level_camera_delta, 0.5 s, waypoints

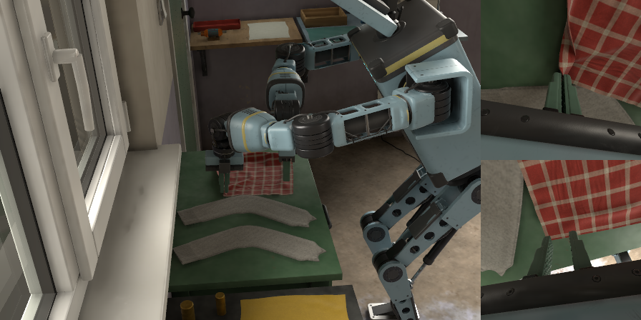R 89 896 1508, -3 100 1, 6 -1 100, 26. L -101 924 1492, -7 100 0, 100 7 7, 2. Base. Camera 1058, -3 49 87, 100 6 0

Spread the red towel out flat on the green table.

R503505491499499500500 L500500500500500500499 B500500500
